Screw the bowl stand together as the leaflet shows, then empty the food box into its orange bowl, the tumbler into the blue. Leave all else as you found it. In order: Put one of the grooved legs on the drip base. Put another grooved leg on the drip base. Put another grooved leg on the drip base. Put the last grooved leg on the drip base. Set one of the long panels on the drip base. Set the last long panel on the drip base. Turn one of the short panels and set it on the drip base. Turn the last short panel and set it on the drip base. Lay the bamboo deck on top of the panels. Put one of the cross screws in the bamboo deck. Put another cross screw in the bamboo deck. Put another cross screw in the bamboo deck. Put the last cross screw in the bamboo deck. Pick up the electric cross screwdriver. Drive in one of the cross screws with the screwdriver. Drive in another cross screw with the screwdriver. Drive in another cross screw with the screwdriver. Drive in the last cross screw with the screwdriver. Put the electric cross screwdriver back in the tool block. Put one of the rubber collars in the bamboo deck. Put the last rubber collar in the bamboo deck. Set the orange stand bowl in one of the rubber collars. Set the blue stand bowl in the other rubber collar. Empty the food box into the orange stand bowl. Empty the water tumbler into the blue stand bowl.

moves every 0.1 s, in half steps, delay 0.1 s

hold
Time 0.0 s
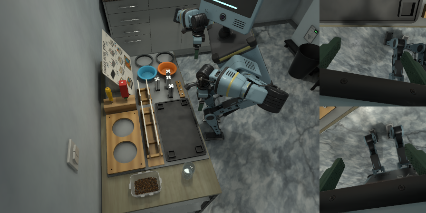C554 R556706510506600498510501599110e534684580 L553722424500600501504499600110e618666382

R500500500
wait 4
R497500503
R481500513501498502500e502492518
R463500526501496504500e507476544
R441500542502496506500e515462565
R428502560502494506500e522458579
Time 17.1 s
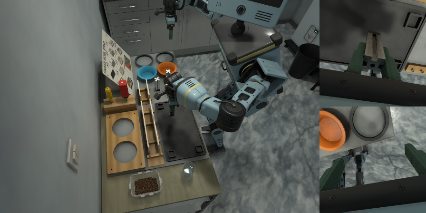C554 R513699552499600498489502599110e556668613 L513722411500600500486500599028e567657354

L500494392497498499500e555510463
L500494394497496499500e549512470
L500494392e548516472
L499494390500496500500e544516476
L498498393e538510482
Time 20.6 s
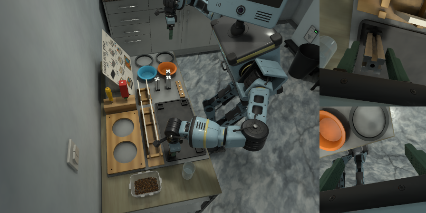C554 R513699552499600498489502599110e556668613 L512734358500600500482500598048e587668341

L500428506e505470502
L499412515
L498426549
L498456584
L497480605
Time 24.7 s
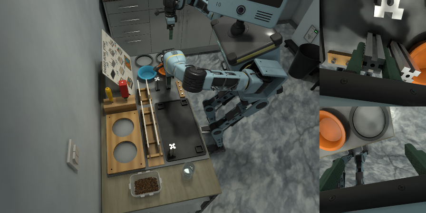C554 R513699552499600498489502599110e556668613 L512737477500600500484500599028e536659406

L500496500
L501480497
L504458492
L511444471
L519442446
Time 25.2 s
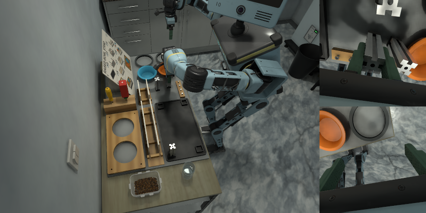C554 R513699552499600498489502599110e556668613 L513731476500600500485500599028e537657405

L526458423e530470423
L533480408e538478410
L535494401e544486408
L537496400499498498500
L535496401
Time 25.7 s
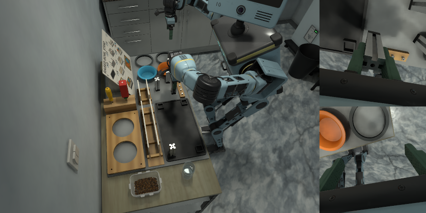C554 R513699552499600498489502599110e556668613 L520723453500600500484500599028e545650384

L535496401
L537496400e568502416
L535496403
L535494401
L537496400
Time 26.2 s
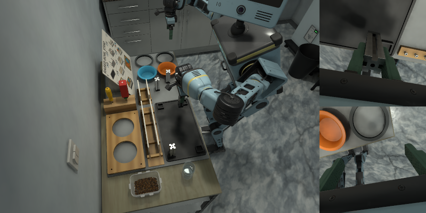C554 R513699552499600498489502599110e556668613 L530722423500600500484500599028e567653356

L535496401e591520434
L535496401
L535496403
L535496401499498498500
L535496401
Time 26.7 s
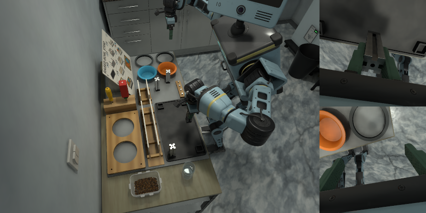C554 R513699552499600498489502599110e556668613 L539721396500600500483500599028e593661340

L535496401
L535496403
L533498403498498501500
L530514411
L524532425
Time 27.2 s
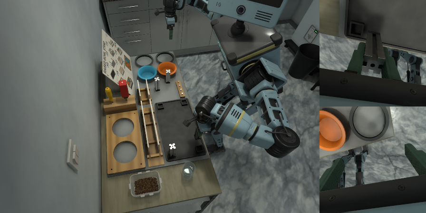C554 R513699552499600498489502599110e556668613 L546720373500600500482500598028e613672335

L516540454
L506538481
L501524496
hold
hold
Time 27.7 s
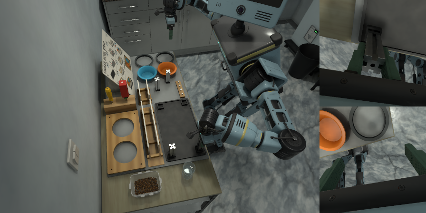C554 R513699552499600498489502599110e556668613 L549729364500600499482501598028e621677335

hold
L499500503
L499506503
L498510501
L500512500
L500510500
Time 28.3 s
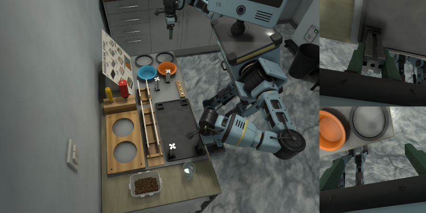C554 R513699552499600498489502599110e556668613 L549730364500600499482501598028e621677335

L500510500
L500512500
L500512500
L500510500
L500510500
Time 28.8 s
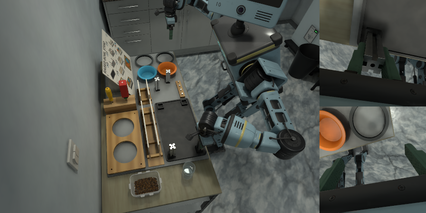C554 R513699552499600498489502599110e556668613 L549734364500600499482500598028e621677335

L500508500
hold
hold
L500500500500500500520
hold
